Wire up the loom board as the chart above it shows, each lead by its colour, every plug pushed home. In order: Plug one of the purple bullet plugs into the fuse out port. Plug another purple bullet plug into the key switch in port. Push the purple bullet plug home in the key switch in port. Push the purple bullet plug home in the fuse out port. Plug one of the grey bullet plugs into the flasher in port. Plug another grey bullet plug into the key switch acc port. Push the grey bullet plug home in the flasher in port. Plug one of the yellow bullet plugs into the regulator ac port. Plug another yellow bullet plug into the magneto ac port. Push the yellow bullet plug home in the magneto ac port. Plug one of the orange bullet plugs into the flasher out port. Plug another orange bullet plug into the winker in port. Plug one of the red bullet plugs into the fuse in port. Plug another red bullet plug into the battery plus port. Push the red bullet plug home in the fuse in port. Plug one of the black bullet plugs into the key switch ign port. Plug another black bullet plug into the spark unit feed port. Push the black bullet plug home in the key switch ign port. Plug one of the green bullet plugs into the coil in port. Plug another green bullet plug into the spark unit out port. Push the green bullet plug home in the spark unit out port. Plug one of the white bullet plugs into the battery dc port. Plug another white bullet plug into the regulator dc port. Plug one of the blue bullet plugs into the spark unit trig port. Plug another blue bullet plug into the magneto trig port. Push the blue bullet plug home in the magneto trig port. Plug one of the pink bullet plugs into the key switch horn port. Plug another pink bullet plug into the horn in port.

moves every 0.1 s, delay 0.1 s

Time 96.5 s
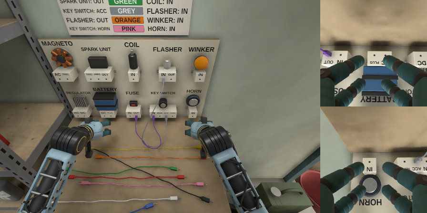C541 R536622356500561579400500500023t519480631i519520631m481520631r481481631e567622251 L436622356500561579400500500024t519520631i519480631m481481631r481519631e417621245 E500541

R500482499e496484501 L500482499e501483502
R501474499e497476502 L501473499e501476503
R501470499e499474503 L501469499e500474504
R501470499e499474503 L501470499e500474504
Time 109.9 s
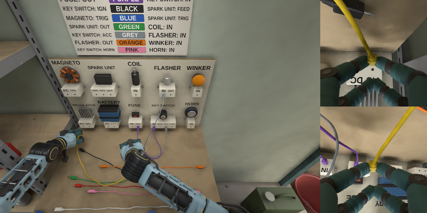C541 R466643348474562574406501467004t519489629i519510630m481505630r481496630e546615266 L394656371500556583400500500004t518508629i519488631m481496631r481504632e396606251 E500541

Lt500480489i500533479m500532476r500467476
Lt500483492i500528484m500528481r500472481
Rt499528483i500459464m500460463r500541461
Rt499523488i501464473m500465472r500536470
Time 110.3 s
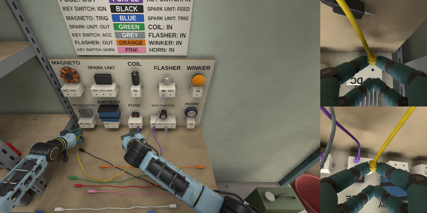C541 R466642356473562574406500466004t519489629i519510630m481505630r481496630e544612270 L394656371500556583400500500005t519509630i519488631m481495632r481505632e396606251 E500541

Rt500518492i501470481m500472480r500530479
Rt500514494i501475486m500477485r500525484
Ri501475486
L502498503504503501500
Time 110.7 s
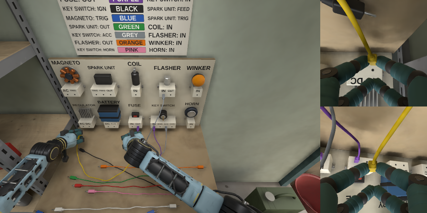C541 R466642356473562574406500466006t518488630i519510630m481506630r481496630e544612270 L394656371500556583400500500005t519509630i519488631m481495632r481505632e396606251 E500541

L505496510512508501500
L502496514514509502500
L499496514t500481490i501531482m500531479r500469479
L497497512505502501500t500477487i501535477m500535473r500465473
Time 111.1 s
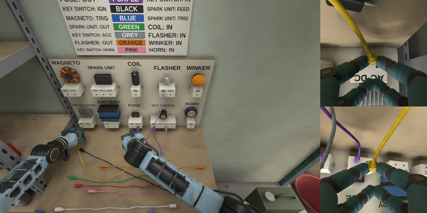C541 R466642356473562574406500466006t518488630i519510630m481506630r481496630e544612271 L395655375506548588400499507005t519509630i519488631m481495632r481505632e394603254 E500541

L499497509i501535478m500534474r500466474
L501497507t500482491i501528484m500528481r500472481
L501497505
L502497505502499500500i501528484
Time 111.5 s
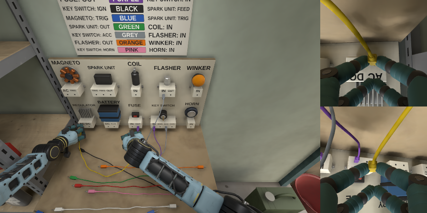C541 R466642356473562574406500466006t518488630i519510630m481506630r481496630e544612270 L394655379507544590400498509005t519509630i519488631m481495632r481505632e392598260 E500541

L501496505505498500500i501528484
L502495504507498500500
Lt500479489i501533480m500533476r500467476
Lt499476485i501538474m500537470r500463470
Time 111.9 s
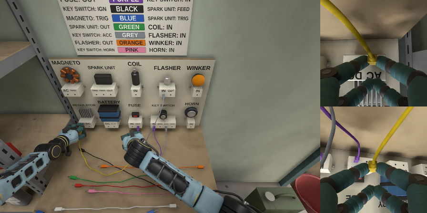C541 R466642356473562574406500466006t518488630i519510630m481506630r481496630e544612271 L394654381505540591400497507005t519509630i519488631m481495632r481505632e393598262 E500541

Lt499473482i501541469m500540464r500460464
Lt500470479i501545463m500543458r500457458
Lt500468477i501547457m500545452r500455452
L502497503504498499500t500467475i501549454m500546449r500454449
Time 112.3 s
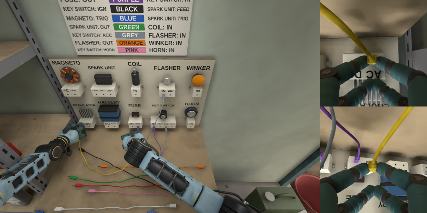C541 R466642356473562574406500466006t518488630i519510630m481506630r481496630e544612271 L394654381505539592400497507004t518508629i519488631m481495631r481504632e394598262 E500541

L502496505508496498500
L502497506511495498500i501548454
L501496507511495498500
L501497509
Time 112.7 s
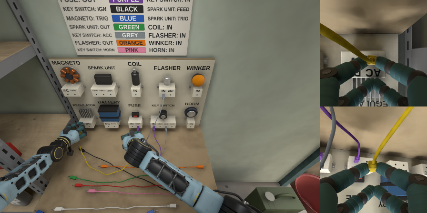C541 R466642356473562574406500466006t518488630i519510630m481506630r481496630e544612271 L394654382503533594400499503004t518508629i519487631m481496631r481504631e395600262 E500541

L502496511505498499500
L502498511t500469477
L502498509
L503498509
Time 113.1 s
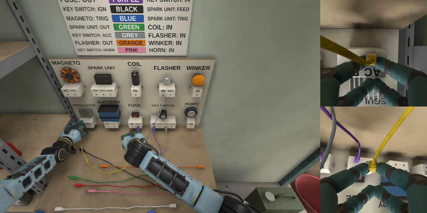C541 R466642356473562574406500466006t518488630i519510630m481506630r481496630e543612271 L393653385501527596400500501004t518507628i519487631m481496631r481504631e398600265 E500541

hold
hold
hold
L502498505t501475484i500542468m500540465r500460465
L501498503501499500500t500491496i500517493m500516491r500484491
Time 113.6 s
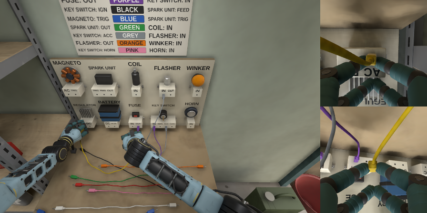C541 R466642357473562574406500466006t518488630i519510630m481506630r481496630e543612272 L394653386501527596400500501004t518507628i519487631m481496631r481504631e398600268 E500541

L501499501t500501500i500499500m500499500r500501500
L501499500500500500500t500503500i500497500m500497500r500503500
L501499499t500505500i500496500m500495500r500505500
L501498497500500500500t500511501i500491500m500487499r500513499e497499498
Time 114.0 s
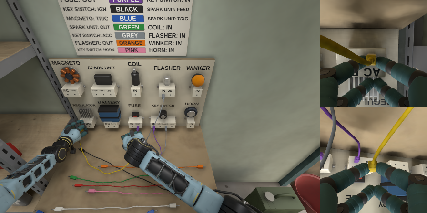C541 R466642356473562574406500466006t518488630i519510630m481506630r481496630e543612271 L393653385501528596400500501008t518510629i519485631m481493632r481507632e398600265 E500541

L502495493498499500500t500513502i500490500e497505489
L509489490496501499500t500507502i500491500e504519477
L506486484493501500500t500500501i500499500e514530469
L501483477491500500500t500498501i500504500e519533466
